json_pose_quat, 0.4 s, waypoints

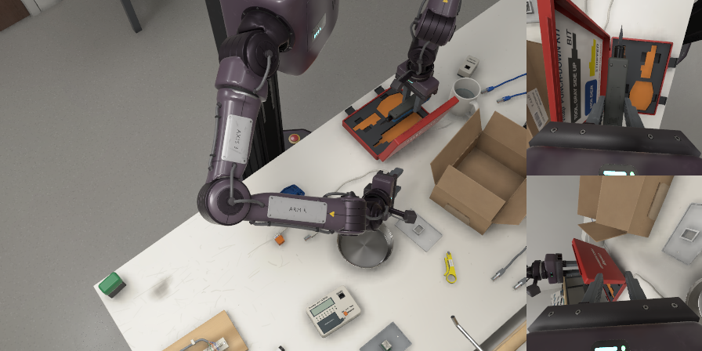R 418 -149 900, 11 84 -53, 21 -54 -82, 40. L 363 101 889, 3 -6 -100, -90 43 -6, 33. Base. Camera 514 -810 2151, -29 37 -88, 87 48 -9
{"right": {"position": [0.418, -0.149, 0.900], "rotation": [0.476, -0.871, -0.068, -0.098], "gripper": 0.040}, "left": {"position": [0.363, 0.101, 0.889], "rotation": [0.002, 0.534, -0.845, 0.035], "gripper": 0.033}, "base": [0.000, 0.000, 0.000]}

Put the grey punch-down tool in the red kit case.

{"right": {"position": [0.457, -0.160, 0.891], "rotation": [0.391, -0.901, 0.017, -0.188]}, "left": {"position": [0.357, 0.109, 0.808], "rotation": [-0.004, 0.533, -0.846, -0.001], "gripper": 0.001}}
